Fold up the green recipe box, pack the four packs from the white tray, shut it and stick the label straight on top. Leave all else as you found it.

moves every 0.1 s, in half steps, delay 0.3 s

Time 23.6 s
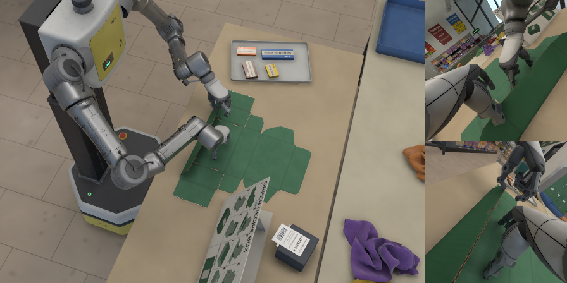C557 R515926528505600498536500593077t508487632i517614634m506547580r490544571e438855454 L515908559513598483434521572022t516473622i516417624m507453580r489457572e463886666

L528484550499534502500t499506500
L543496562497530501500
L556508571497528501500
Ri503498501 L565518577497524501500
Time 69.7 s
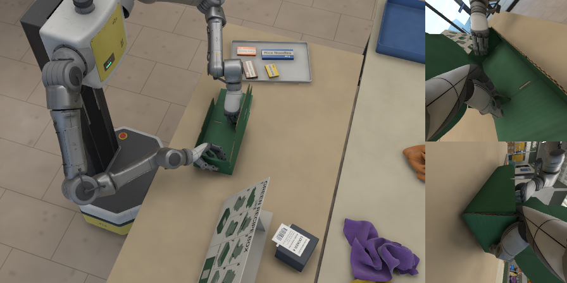C557 R513918500574563476536493593007t516532633i526553635m506555634r489570630e393872448 L531920556522598497520499598000t517464622i521450621m507451566r489453560e504849663

R498504499t493514496i496487494m500493496r500499500 L499502504500498504500t502481492i504515488
R501512498t493514496 L501502503t501484494i503513491
R501516496t493514496 L501502503502500507500t501486495i503511492
R501518496t494511497i495490496m500495497 L501502503502500507500t500487495i502510493
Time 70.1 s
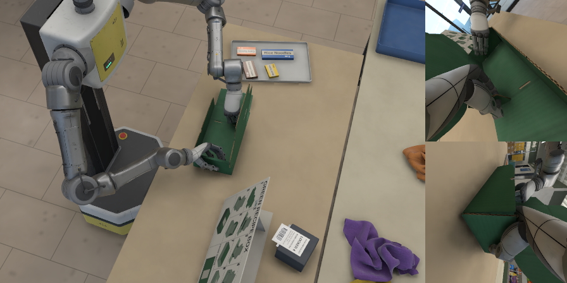C557 R513918500574563476536493593007t515531633i526553635m506555634r489567630e393872448 L531920556521598497520499598000t517464622i521450621m507451566r489453560e504849663

R503516497t494511497 Lt501488496i502508494
R503520497t494512497i495490495m499495497 L500502500t501489496
R504522495t494511497i496490496m499496498 Lt501489496i502507495
R504524495t494511497 Lt501489496
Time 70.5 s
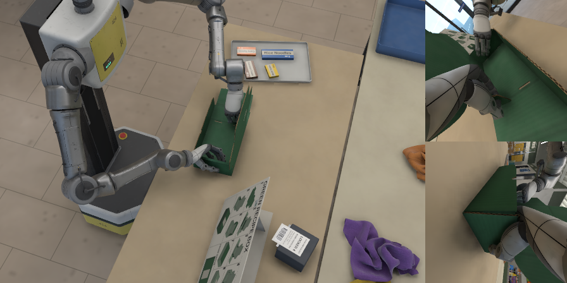C557 R514920500574563477536492593006t515531633i526551635m507554633r489567630e393873449 L531920556519598498520498598000t517464622i521450621m507450566r489453560e505847663

Rt501513497m500499500 Lt500490496
Rt500513497 Lt500490496i501506495
Rt500512497 Lt500490496
Rt500512497i497492497 Lt500490496i501506496
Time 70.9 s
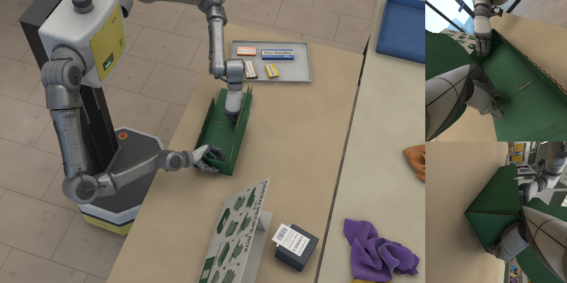C557 R514921500574564477536493593005t515530633i525550634m506553633r489567630e394873448 L531920556519598498520498598000t517465622i521450621m507450566r489453560e505847662

Rt500512497 Lt501490496i499504497
Rt500512497 Lt501490497i499504498
Rt500512497 Lt501490496
R504522495t500512497 Lt501490496
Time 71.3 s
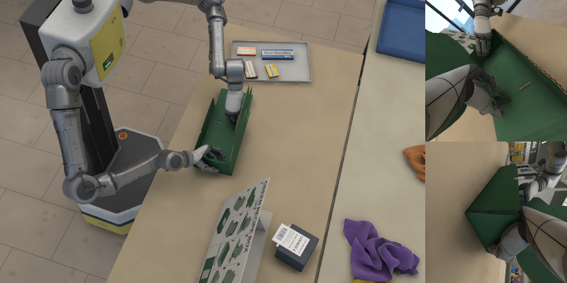C557 R514921500573564477536493593005t515531633i524550634m506553633r489567630e395872448 L531920556519598498520498598000t517465622i522451620m507450566r489453560e505847662

R506526496t500512497 Lt501490496
R506528496t500512497 L500502500t501490496
Rt500512497 Lt501490496
Rt500512497 Lt501490496
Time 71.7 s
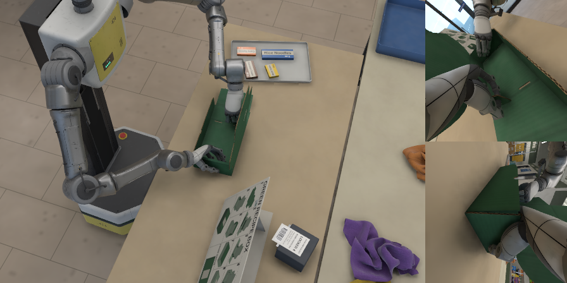C557 R514921500573565477536493593005t515530633i523550634m506553633r489567630e395872448 L531920556519598498520498598000t517465622i523451621m507451566r489453560e505847662

Rt500512497
Rt500512497
Rt500512497
Rt500512497
R503518497t500512497
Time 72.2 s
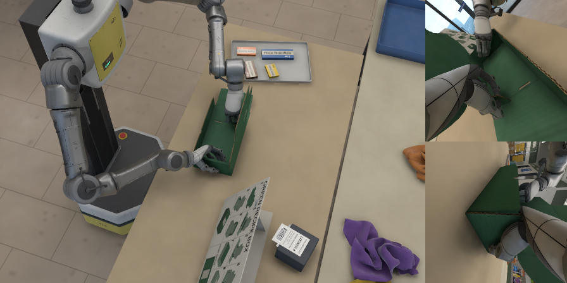C557 R514921500572566477536493593005t515530633i523550634m506553633r489567630e396871447 L531920556519598498520498598000t517465622i523451621m507451566r489453560e505847662

R503508499t500512497
R502502501501502492500t500512497
R500496500504502491500t500512497
R500494500508502490500t500512497 Lt503489496
R500494500513502490500t500512497 Lt503489496
R498498499513500490500t501513497i499493497 Lt503489496
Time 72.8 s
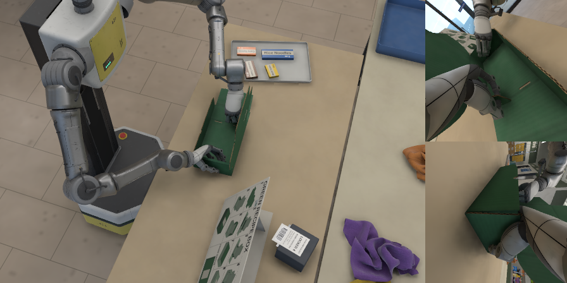C557 R514921500573565478536492593005t515530633i523550634m506553633r489567630e394872448 L531920556518598498520498598000t517465622i523451621m507451566r489453560e505847662

R496502499509500493500t501513497 Lt503489496
R496508499t501514496i499495498 Lt503489496
R497514501t501514496 Lt503489496
R496518500t501514496 Lt504489496
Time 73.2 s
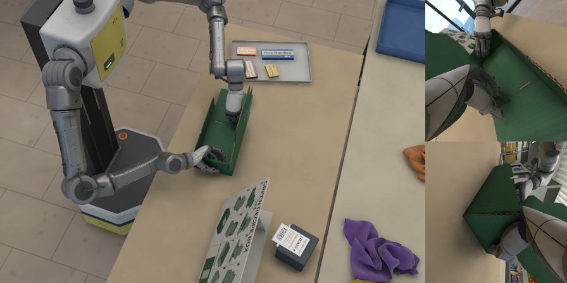C557 R514921500574564482537483591006t515529634i523548634m506553633r489567630e391875450 L531920556518598498520498598000t517465622i523451621m507451566r489453560e505847663

R496522499t501513497i499494498 Lt504489496
Rt501513497 Lt504489496
Rt501513497 Lt504489496
Rt501513497 Lt504489496
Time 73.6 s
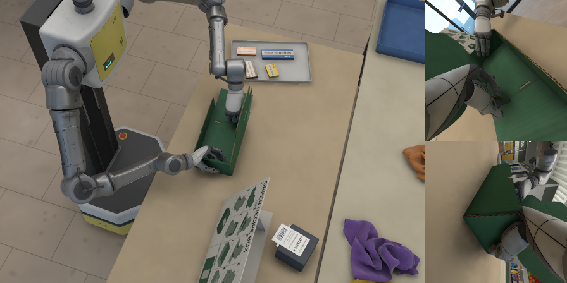C557 R514921500574565482538482591006t515529633i523548634m506553633r489567630e392874450 L531920556518598498520498598000t517465622i523451621m507451566r489453560e505847662

Rt501513497 Lt504489496
Rt501513497 Lt504489496
R498520499t501513497 Lt505489496
Rt501513497 Lt505489496
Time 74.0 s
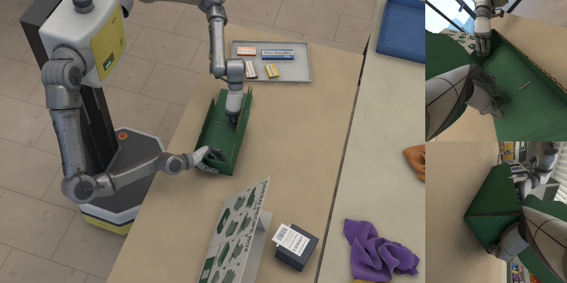C557 R514921500573566482538483591006t515529633i524548634m506553633r489567630e392874449 L531920556518598498520498598000t517465622i523451621m507451566r489453560e505847662

R496522499t501513497 Lt505489496
R496526499t501513497 Lt505489496
R498530499t501513497 Lt505489496
R498532499t501514497 Lt505489496
Rt501514497 Lt505489496
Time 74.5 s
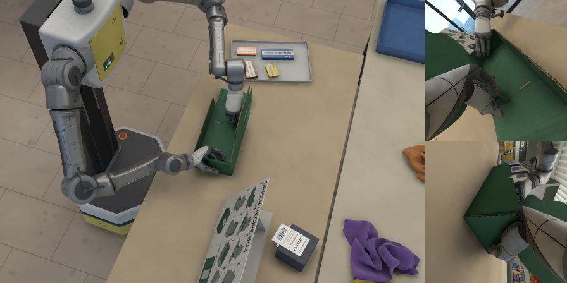C557 R514921500573566482538483591006t515529634i524548634m506553633r489567630e392874449 L531920556518598498520498598000t517465622i523451621m507451566r489453560e505847662

Rt501514497 Lt506489496
R499528497t501514497 Lt506489496
Rt501514496 Lt506489496
Rt501514496 Lt506489496
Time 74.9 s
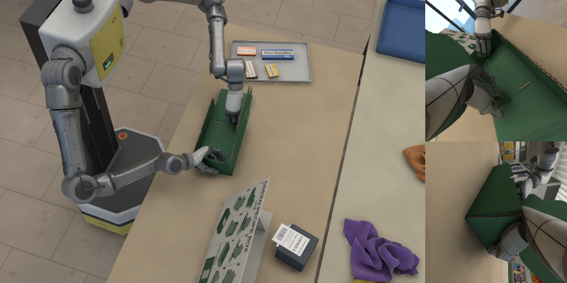C557 R514922500572567482538483591006t515529634i524548633m506553633r489567630e393873449 L531920556518598498520498598000t517465622i523451621m507451566r489453560e505847662

Rt501514496 Lt506489496
Rt501512497i498495498m500499500 Lt505491497
R499524497t500505499i499498499 L498502499t502496499i499502499m500500501
R499520497t500499500i501500500m500501500 L498500499t500501500i500499500
R499516497i500501500r500501500
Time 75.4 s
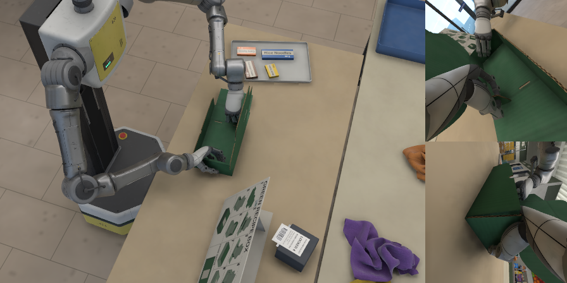C557 R514922500571568482538484591006t515529633i524548634m506553633r489567630e394873449 L531920557518598498520498598000t517465622i523451621m507451566r489453560e505847662

R499512497r500502500 L498496499
R499506497t500499500i500502501m500502500 L498488499t500500499i501499501
R500500496496498488500t500498500i501504501m500503500r500503500 L498478499t500502500i501496502m500500502r500501502
R504484495492494493500t499495500i502511501m500508501r500506500 L498462499t499506500i499488503m500502507r500503506
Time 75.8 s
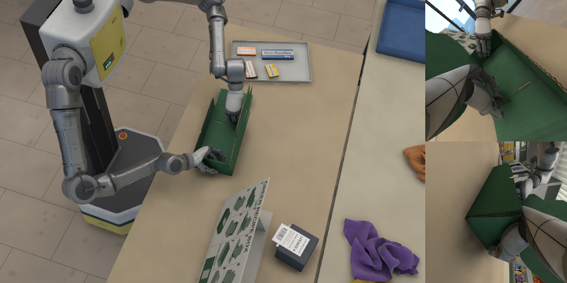C557 R514922500572568483538483591008t515527634i524548633m506554633r489568630e393873448 L531920557518598498520499598000t517467622i523450621m507450566r489453560e505847663

R508466495487490499500t499492500i501519499m500515501r500510501 L498450499t498511500i497482502m500502508r500503507
R510446495487490510500t498489500i501524500m500516501r500512501 L499444504499496502500t498515500i496482501m500500506r500502507
R508436497488492519500t498491500i500523500m500517501r500513501 L497446514498490506500t498513501i495485500m499500506r500501505
R500428500495496528500t499491500i499517501m500514501r500512500 L496452537497470514500t498510505i496488500m499501505
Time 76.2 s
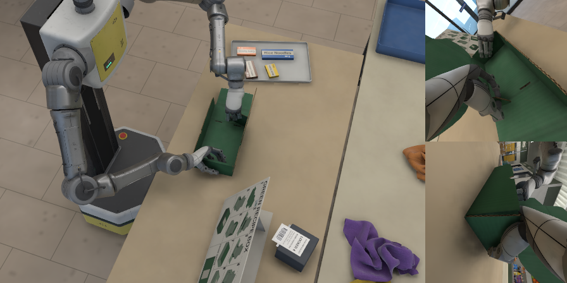C557 R514920499572567482535486592017t514523634i525554635m506560634r489573630e396869445 L531914556518598498520499598007t516471622i524442623m507452571r489455564e506843664

R490422503504500538500t499492500i499513501m500513501r500512500 L494458564494450521500t498508508i496489501r500500502
R489430517514506546500t498490500i500511501m500512500r500511500 L492464581494436528500i498492501
R493448536519512550500t498490500i500511500m500511500r500511500 L494470586492432531500t500501502m500500501
R500478556521516551500t499494500i500507500m500508500r500506500 L503488576493434540500t500500499
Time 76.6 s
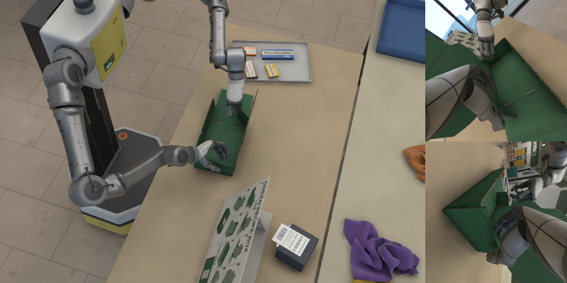C557 R515907499562576482532496595053t512512634i525581635m507580635r489589631e410845433 L531903561511599498505501600032t513486625i518423624m506453579r489457570e503840673

R508502568522518549500t500498500r500502500 L509506564494438549500t501497498
R511532560519516540500t500501500r500499500 L516520553493442555500t501497498
R510554540516512530500t500502500r500498500 L515524549491446557500t501497497
R504570523513506522500t500503500r500497500 L512524546492448553500t501497497
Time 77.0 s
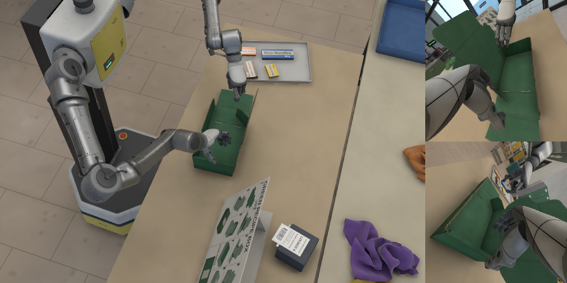C557 R513900508532594489542497591076t511501634i525593635m507593635r489600631e428831434 L529899577488599493458501591038t513489629i517416625m506453580r489456571e494839687

R502572516511504517500t500503500r500497500 L509522542494454549500
R501566509506504511500t501503500r500497500 L507516531495468535500t501498498
R502554505502502505500t500503500r500497500 L502508516497482518500t501498498
R501544503t500503500 L500502506
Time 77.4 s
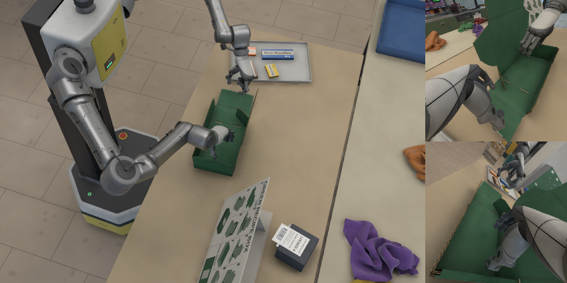C557 R515912516511599498549497587074t511504634i525594635m507594635r489598631e436835441 L531903587456586476429483569034t514484626i517416625m506453580r489456571e490838691

R500538500500500500500
R498524499
R497510497
Rt500502500
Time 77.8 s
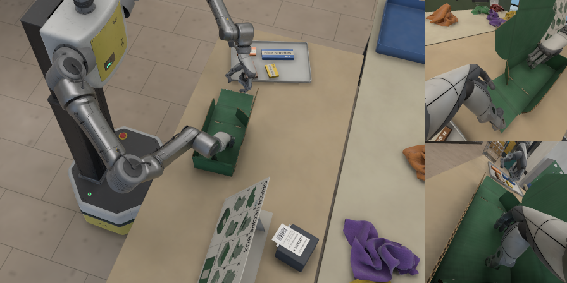C557 R516924517506600500550497586071t511507634i525593635m507594635r489595631e438840444 L532905590448580468424475561031t514482623i517416625m506453580r489456571e489838693

Rt500503500
hold
hold
Rt500503501 L497498497
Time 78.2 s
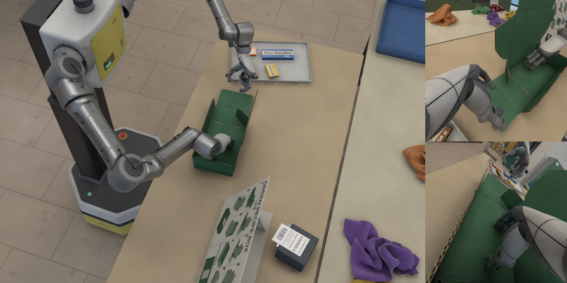C557 R516925517506600499551498586071t511507633i525594635m507594635r489595631e439840445 L532905590449580469424475561031t514482623i517416625m506453580r489456571e489838692

L495496496
Rt500504501
hold
hold
R496510499
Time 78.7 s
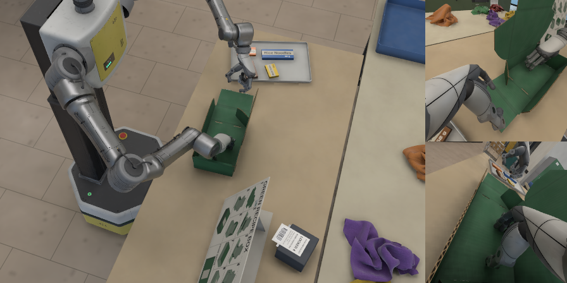C557 R516924517506600498551498586070t511507634i525594635m507594635r489595631e439840445 L532904590449580469424475561031t514482623i517416625m506453580r489456571e489838692

R496516499
R497522497t501504500
R497524497t501505500
R497526497
Rt501506501
Rt501507501
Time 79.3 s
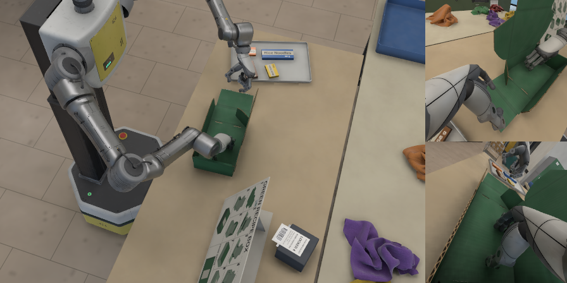C557 R516925517506600498551498586071t511506634i525593635m507594635r489595631e439841445 L531904590449580469424475561031t514482623i517416625m506453580r489456571e489838692

Ri500501500
Rt501508501
hold
Lt499503503i500496504m500500505r500501502
Rt501509500i500502500 Lt497511509i502486510m499497524r499501517
Ri500502501 Lt496521510i504481510m499473546r498485545
Lt496523506i505478505m500448546r497452556
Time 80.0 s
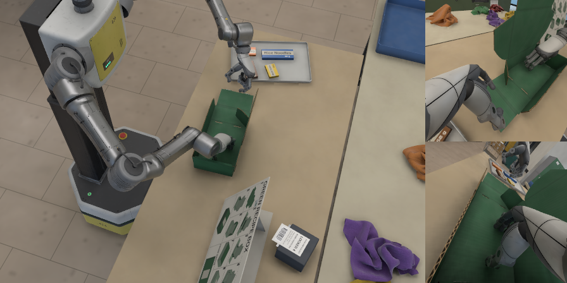C557 R516925518506600498551499586071t511506634i525593635m507594635r489595631e439841445 L531904590449580469424475561032t514483624i517415626m506453581r489457572e489838692

Rt502510500 Li505489501m501439528r499437540
Li505493499m501465510r501446515
Lt500503500m501481501r502476501
Lr501489499
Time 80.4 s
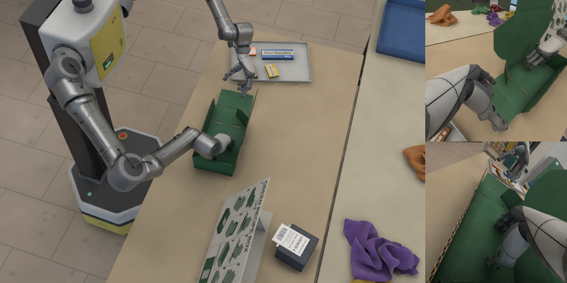C557 R516924517506600499551498586071t511507634i525593636m507594635r489595631e439841445 L531904590449580469424475561093t509507634i522390635m506406634r487416631e489838692

Rt502510501
R496528499 L500508483500496506500r500496499
Rt502511501 L501518460499490513500
Ri499502500 L498524445498488516500
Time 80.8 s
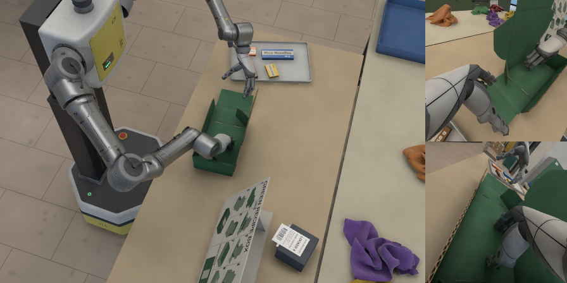C557 R516925517506600499551498586071t511507634i525594636m507594635r489595631e439841445 L531904590449580469424475561104t509510633i525388635m507388636r488388632e489838692

L496524445498486516500
Rt502512500 L485518449499484513500
L471508454500482506500
R497526497 L460502459499480502500e484530496
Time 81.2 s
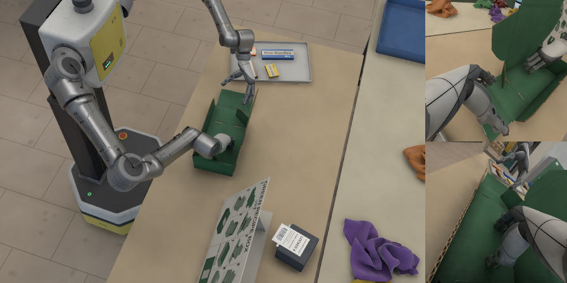C557 R516924517506600499551498586071t511507634i525593636m507594635r489595631e439841445 L531908580443574463423468555104t509510633i525388635m507387635r488387631e492845685

Ri500502499 L457502462500478500500
L461500457498478499500
L467500453497476501500
Ri499500500 L475502447495476502500
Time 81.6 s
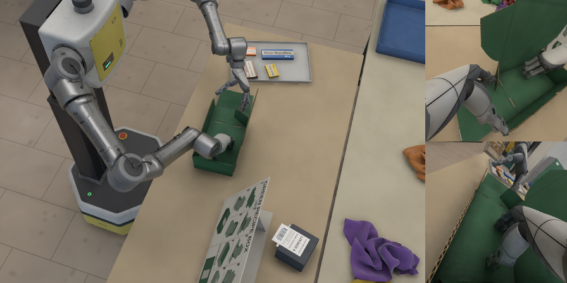C557 R516925517506600498551498586070t512508634i525594635m507594635r489595631e439840445 L524909571447572456417465543104t509510633i525388635m507387635r488387631e489852683

Rt502512500 L481502445495474502500i500501500
R498526499t502512501i499500501 L489502446495474502500
Ri499499501 L494502448493474502500
L502502451493476502500
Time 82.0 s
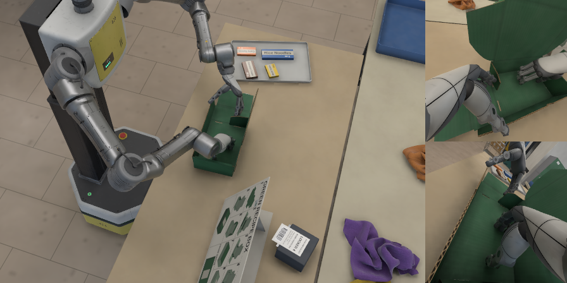C557 R516925517506600498551499586070t512508634i525595635m507594635r489595631e439841445 L519909561455570445411466529104t509510633i525387635m507387635r488387631e483864678

L507502454493476502500
L513502460492480503500i501500500
Rt501507500i500499500m500499500 L514502469492484503500i501502501
R496528499t500507500i500496500m500498500 L516502476494486504500i500503501
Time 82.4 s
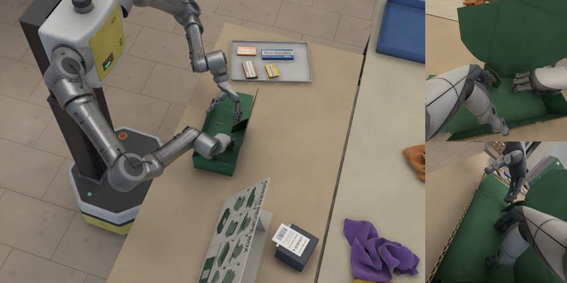C557 R516924517506600498551499586070t511507634i525594635m507594635r489595631e439841445 L519909550465567434407465514104t509510633i524389635m507387635r488387631e477876668

Rt500510500i500494500m500497500 L514500482494490504500i500504501
Rt500509500i500495500 L510500487497494503500i500503501
Rt500508500i500497500m500499500 L505500493i500503501
Rt500507500m500501500
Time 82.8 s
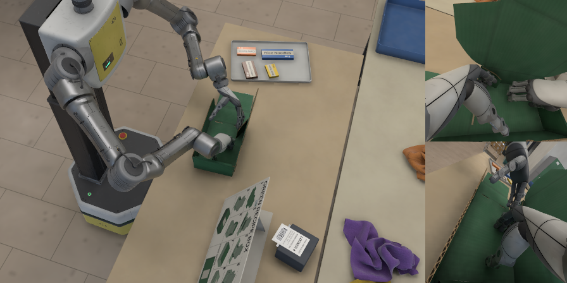C557 R516925517506600498551499586070t511506634i525593635m507592635r489595631e439841445 L522909545470563428407463506104t509510633i524392636m507387635r488387631e475881662

Rt500506500i500498500
Ri500499501
Rt500505501 Li501500500
Rm500501500 Li501499500
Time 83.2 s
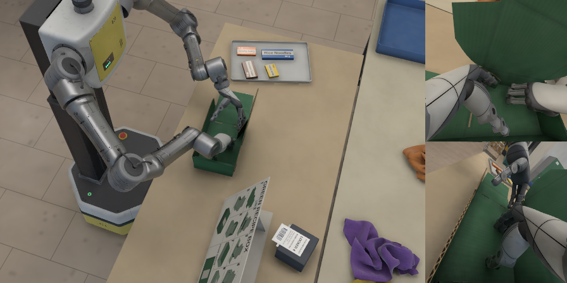C557 R516925518506600498551498586070t511506633i525593635m507592635r489595631e439841445 L523909544471562427408462505102t509510633i524395637m507387635r488387631e475881661

Rt500504500m500501500
hold
L503502499i500498499
Ri500501500 Li500497499
L502502501i500496499
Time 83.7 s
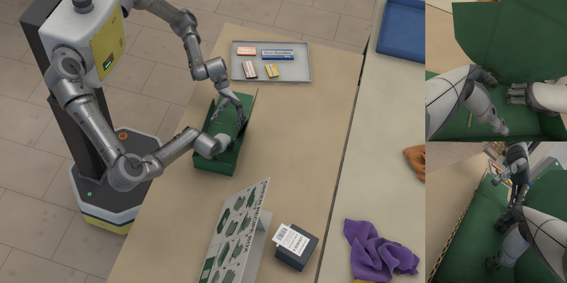C557 R516925518506600499551498586071t511506633i525593635m507593635r489595631e439841445 L523909544471562427407462505102t509510633i525395637m507387635r488387631e475881661

hold
Li500498499
Rt500503501
L495484509502502494500
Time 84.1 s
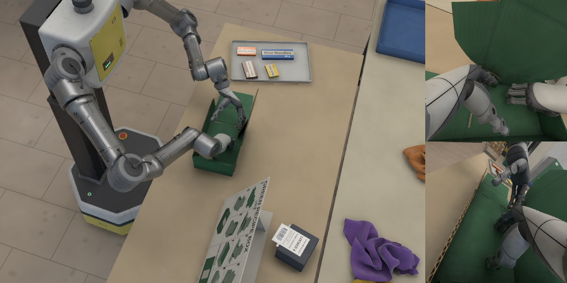C557 R516925517506600499551498586071t511506633i525593635m507593635r489595631e439841445 L523909544471562427407462505104t509510633i525393636m507387635r488387631e475881661

L483460521503506486500i500499500e504484529
L476438534501504477500i500501501e490486543
L473428543496498471500e466496549
L474440556493490469500i500498500
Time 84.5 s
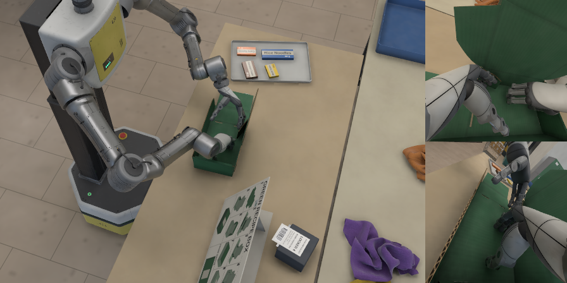C557 R516925518506600499551498586071t511506633i525593635m507593635r489595631e439841445 L521906547473564429406467506104t509510633i525392636m507387635r488387631e475880664

L478466567491484469500i500495499
L481490572489482468500
L484502575489482468500
L480514578490478470500
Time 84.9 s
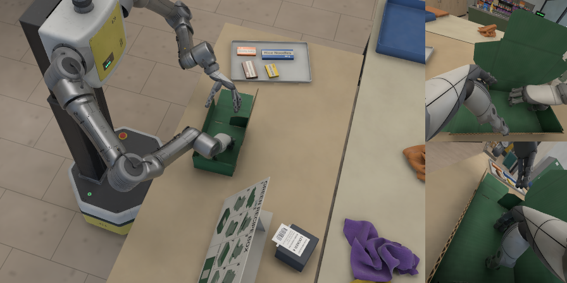C557 R516925518506600499551498586071t511506633i525593635m507593635r489595631e439841445 L517894558492566425401489501104t509510633i525390636m507387635r488387631e463881675

L477524577492476471500e336528513
L476540568493476474500e329528487
L481556555494476476500e333530454
R495528496 L493572534497478480500e354534422
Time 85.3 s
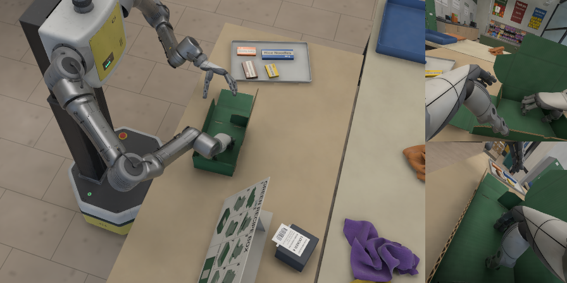C557 R516925518506600499551498586071t511506633i525593635m507593635r489595631e439841445 L514895574517560422401510487104t509510633i525388635m507387635r488387631e434886681

L508580512500484483500
L526566495500490489500
L540540490500494496500
L552514488500494500500
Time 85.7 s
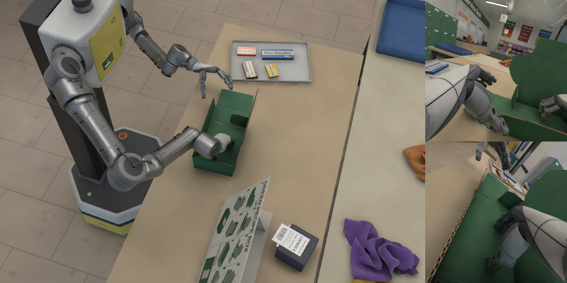C557 R516925518506600498551498586071t511506634i525593635m507593635r489595631e439841446 L513908582537555425407525473104t509510633i525388635m507387635r488387631e405893668

R497530497 L558500488499496502500
L556498479
L549500468499500502500e561510487
L541504456497502503500
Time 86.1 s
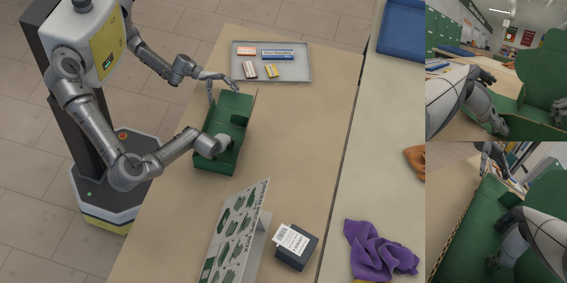C557 R516925518506600499551498586071t511506634i525593635m507593635r489595631e439841446 L523912580540554426409527469104t509511633i525388635m507387635r488387631e410897659

R495528496 L534504451497504503500
L521504446497504501500t500497501
L508502441498506499500
L497500441498508499500
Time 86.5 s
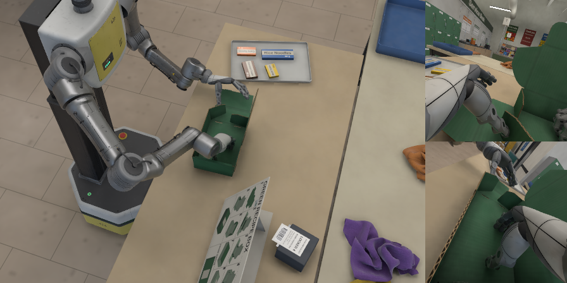C557 R516925518506600499551498586071t511506634i525593635m507593635r489595631e439841446 L532913572538553424408524471104t509512632i525388635m507387635r488387631e421899656

L489498444498510499500e516504481
L483500450499510497500e508504486
L475500458501510496500
L472500468501508496500
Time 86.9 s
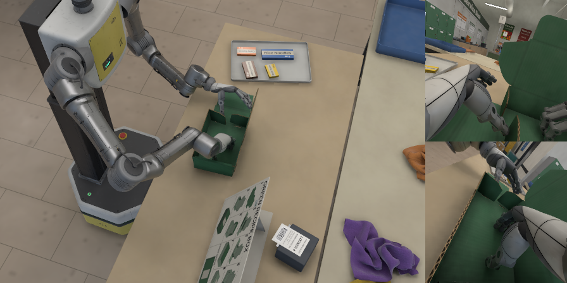C557 R516925518506600499551498586071t511506634i525593635m507593635r489595631e439841446 L532913560534551421406524476104t509509633i525388635m507387635r488387631e425900649

L473500476501506498500t500501499
L475502482501506498500
L478502485t500502499
L485502490498502499500
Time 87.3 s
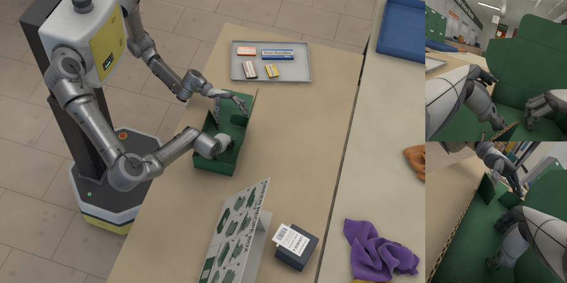C557 R516925518506600499551498586071t511506634i525593635m507593635r489595631e439841445 L526913553531551420406527481104t509508634i525388635m507387635r488387631e424901647

L493500495m500502500
L499500497500502500500t500501499
Lt500499500
Lt500497500
